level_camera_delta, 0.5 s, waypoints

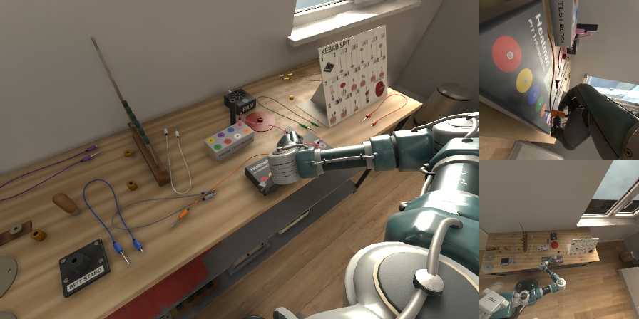R 199 530 485, 74 58 33, -41 0 91, 2, tips 18 34 107, 19 56 108, 7 45 63, -10 43 56, -22 42 50. Base. Camera 594, 0 76 65, 100 0 0

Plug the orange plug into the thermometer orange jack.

R499504498500500500498t501507497i501493496r500500500l501499500 B500500500
